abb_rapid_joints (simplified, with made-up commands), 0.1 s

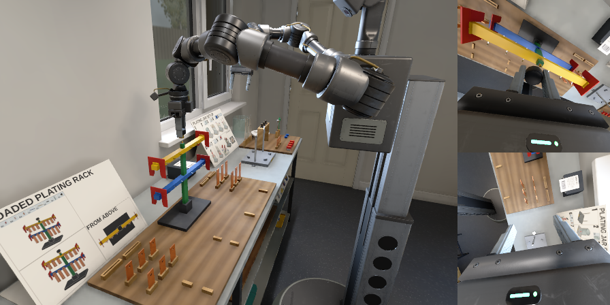R joints 130 44 -126 86 -67 44 50, 561 -339 477, 4 38 -92, 100 -8 1, 76. L joints 111 8 -120 62 -77 31 152, 640 169 371, -1 0 -100, 18 -98 0, 32. Torso joints 851. Base. Camera 195 1021 654, 28 -89 -36, -95 -30 1
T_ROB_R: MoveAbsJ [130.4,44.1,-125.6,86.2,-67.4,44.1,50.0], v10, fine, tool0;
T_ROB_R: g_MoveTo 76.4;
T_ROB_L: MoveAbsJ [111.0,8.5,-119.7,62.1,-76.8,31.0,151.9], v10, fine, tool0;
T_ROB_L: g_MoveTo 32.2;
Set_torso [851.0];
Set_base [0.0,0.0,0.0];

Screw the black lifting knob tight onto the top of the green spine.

T_ROB_R: MoveAbsJ [130.4,44.1,-125.5,86.3,-67.4,44.1,50.2], v10, fine, tool0;
T_ROB_L: MoveAbsJ [110.8,6.3,-119.8,59.7,-77.0,31.3,151.8], v150, fine, tool0;
T_ROB_L: g_MoveTo 0.1;
